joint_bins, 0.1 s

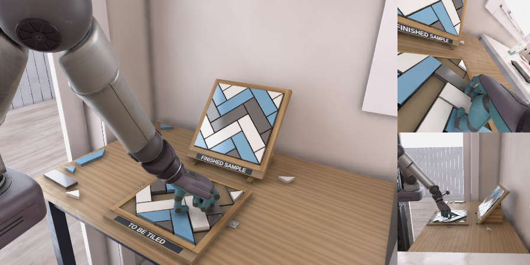R joints 90 53 49 123 48 -38 -65, 365 -320 21, 2 2 -100, 58 -81 0, 21, tips 17 21 107, 17 70 108, 7 45 63, -10 43 56, -22 42 50. Torso joints 733. Base. Camera -192 -581 501, 84 38 -40, 41 -91 0

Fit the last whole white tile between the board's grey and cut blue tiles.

128 128 128 128 128 128 128 15 128 125 130 128 131 130 128 128 128 128 128 128 128 128 128 128 128 128 128
